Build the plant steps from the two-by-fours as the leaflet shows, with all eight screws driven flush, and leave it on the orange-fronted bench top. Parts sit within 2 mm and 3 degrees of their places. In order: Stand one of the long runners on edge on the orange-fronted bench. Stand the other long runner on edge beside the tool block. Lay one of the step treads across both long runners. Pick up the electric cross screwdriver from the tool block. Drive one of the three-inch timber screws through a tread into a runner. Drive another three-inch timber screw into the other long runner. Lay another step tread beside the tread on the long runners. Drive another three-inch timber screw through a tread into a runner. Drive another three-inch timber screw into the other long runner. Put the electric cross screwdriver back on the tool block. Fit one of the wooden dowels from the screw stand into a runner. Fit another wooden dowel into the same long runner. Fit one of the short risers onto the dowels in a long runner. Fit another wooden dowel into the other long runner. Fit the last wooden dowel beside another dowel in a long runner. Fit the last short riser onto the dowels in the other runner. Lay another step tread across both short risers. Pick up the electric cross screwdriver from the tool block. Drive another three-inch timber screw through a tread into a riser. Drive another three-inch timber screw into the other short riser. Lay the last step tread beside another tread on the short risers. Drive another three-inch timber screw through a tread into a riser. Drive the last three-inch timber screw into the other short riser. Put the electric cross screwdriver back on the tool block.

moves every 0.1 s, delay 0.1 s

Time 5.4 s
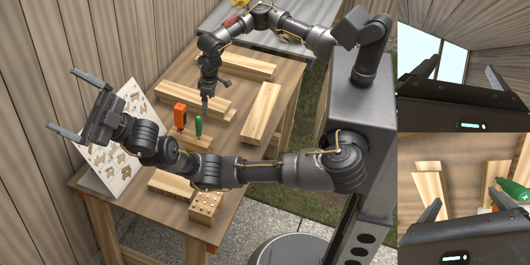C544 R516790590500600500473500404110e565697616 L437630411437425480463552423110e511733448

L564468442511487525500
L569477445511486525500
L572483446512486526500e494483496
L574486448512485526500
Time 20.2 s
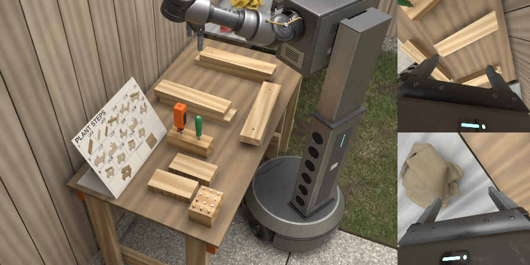C544 R613790767500600500420500440110e668697759 L501742632500600500459500591110e489666573

B500500572
B500500567
B500500561
R501500501 B500500555
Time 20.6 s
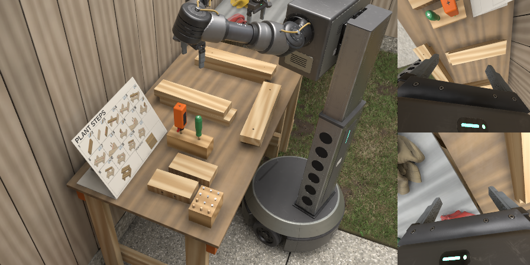C544 R580790758500600500435500424110e636697761 L500742601500600500441500580110e501666541

L501500501 B500500547
B500500539
R501500501 B500500530
L500499502 B500500522
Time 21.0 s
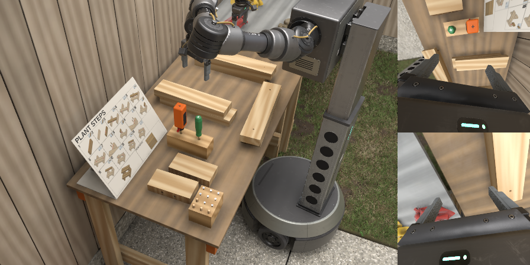C544 R559790748500600500447500415110e614697759 L503742581500600500430500571110e513666522

R502500501 B500500512
R502500501
L500500501
hold
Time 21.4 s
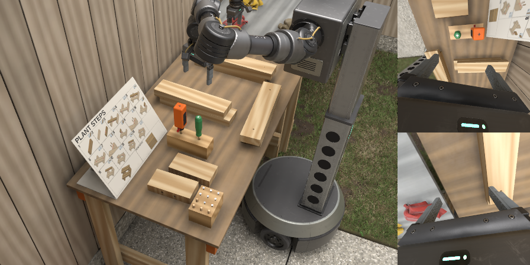C544 R554790744500600500451500413110e608697758 L504742575500600500427500568110e516666517

hold
hold
L501512509500504500500e496496510
L503524520500509500500e490496520
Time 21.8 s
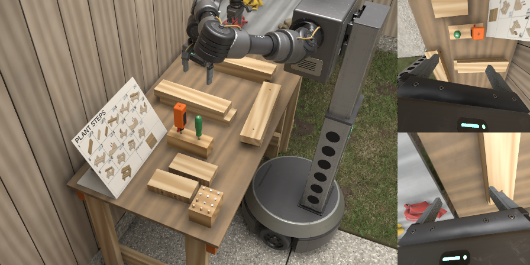C544 R554790745500600500451500413110e608697758 L504742576500600500427500568110e516666517

L504536530500516500500e482502531
L504542534500521500500e477511537
L504544536500525500500e476515541
L505544535501527500500e477522541
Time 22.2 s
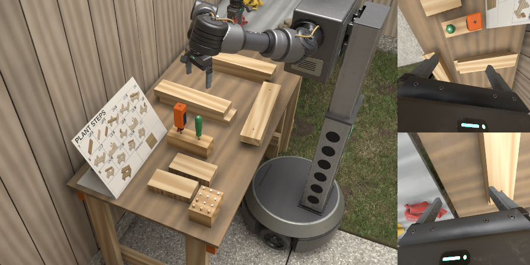C544 R554790745500600500451500413110e608697758 L505754585500600500440500580110e510667528

L505543534501528500500e479525540
L505542533501529500500
L505541533500529500500
L504541534501529500500
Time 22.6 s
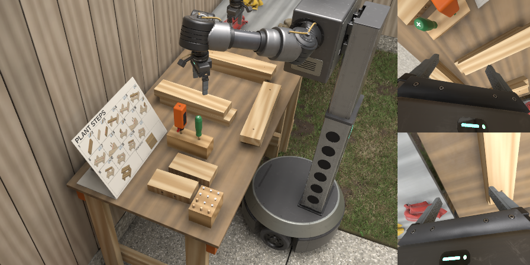C544 R554790745500600500451500413110e608697758 L507771598501600500473500596110e502675544

L504541534501529501500
L504542533501529501500
L505542533500527500500
L505541533500524500500e497527541
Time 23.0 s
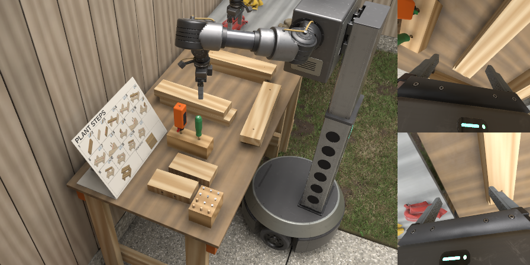C544 R554790745500600500451500413110e608697758 L509787611500600500512500599110e498686561

L504537530501520500500e500523537
L503533527501517501500
L503528522501512501500
L503522518500508500500
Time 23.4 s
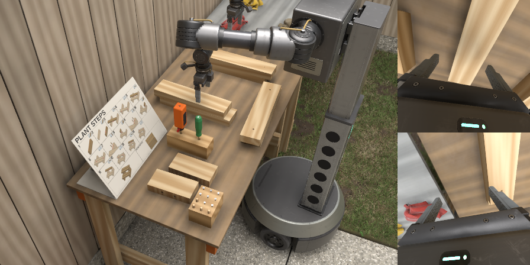C544 R554790745500600500451500413110e608697758 L510802623500600500540500592110e498696576

L501512510500504500500
L500504504
hold
hold
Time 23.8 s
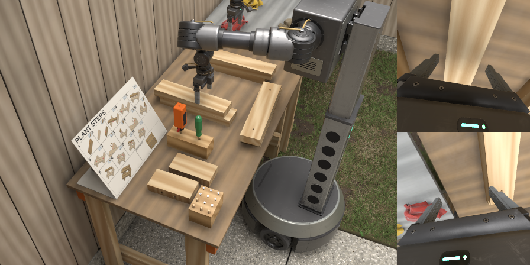C544 R554790745500600500451500413110e608697758 L511808628500600500547500588110e499700582

hold
hold
L500515500
L500529500e501531497
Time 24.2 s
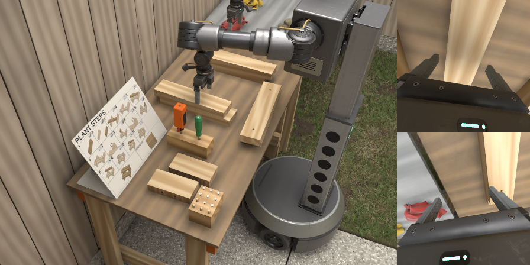C544 R554790745500600500451500413110e608697758 L511808628500600500547500588110e499700582

L501534499
L500527499
L500515500
hold
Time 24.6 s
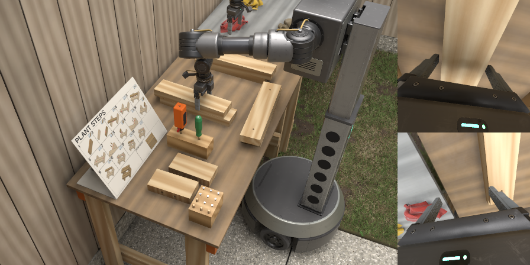C544 R554790745500600500451500413110e608697758 L511819628500600500547500588110e499711582

hold
L500500500500500500463
hold
hold
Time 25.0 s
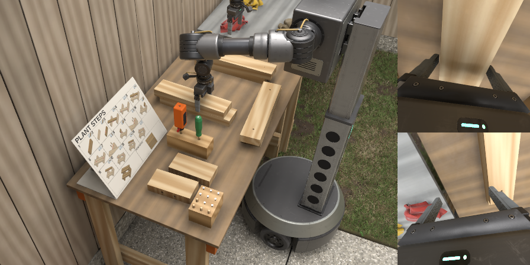C544 R554790745500600500451500413110e608697758 L511820628500600500547500588110e500712582

hold
hold
hold
hold
hold
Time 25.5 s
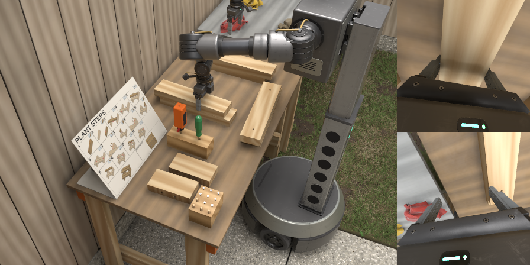C544 R554790745500600500451500413110e608697758 L511821628500600500547500588089e500712582

R499498490498491501460 L505484503502500499500
R498496480496482503460 L511470509505500498500
R498493472495472505460 L523463522511501495500
R499492470494466506500 L537464531517501492500
